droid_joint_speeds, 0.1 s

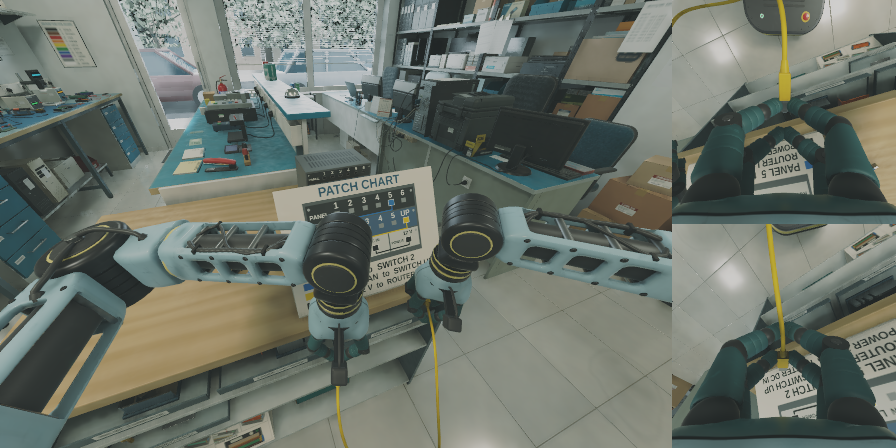R joints 104 54 -95 125 94 -89 -9, 402 -170 951, 10 -2 -99, 18 98 0, 0, tips 19 -4 129, 19 5 130, -19 10 130, -19 -13 131. L joints 90 20 -79 119 92 -100 10, 329 2 959, 5 0 -100, -1 100 0, 1, tips 19 9 130, 19 -8 130, -19 -5 130, -19 5 130. Torso joints 637. Base. Camera 141 1 1352, 80 2 -60, 2 -100 0

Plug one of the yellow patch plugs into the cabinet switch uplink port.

[-0.01, 0.00, 0.00, -0.02, 0.00, 0.00, -0.02, 1.00, 0.000, 0.000, 0.000, 0.000, 0.000, 0.000, 0.000, 0.000, 0.000, 0.000, 0.000, 0.000, 0.00, 0.00, -0.01, -0.02, 0.00, 0.00, -0.02, 1.00, 0.000, 0.000, 0.000, 0.000, 0.000, 0.000, 0.000, 0.000, 0.000, 0.000, 0.000, 0.000, 0.000, -0.001, -0.031, 0.04]
